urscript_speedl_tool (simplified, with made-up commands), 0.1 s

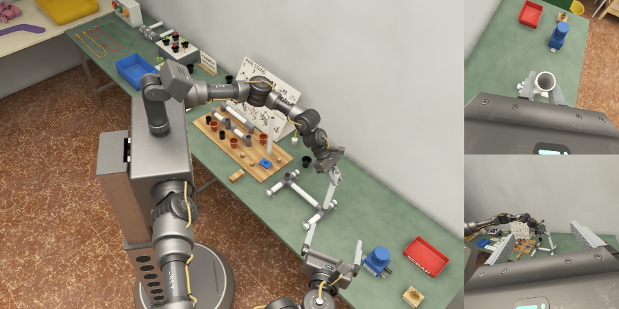R 261 884 472, 37 11 92, 92 7 -38, 110. L 426 1270 938, 49 74 -46, -68 0 -73, 25. Base. Camera 2294, 0 76 65, 100 0 0

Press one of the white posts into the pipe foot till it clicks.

right: speedl(in_tool([0.000, 0.000, 0.000, 0.00, 0.00, 0.00]), a=5)
right: rq_move(0)
left: speedl(in_tool([0.000, 0.000, 0.000, 0.00, 0.00, 0.00]), a=5)
left: rq_move(255)
set_base([0.000, 0.000, 0.00])
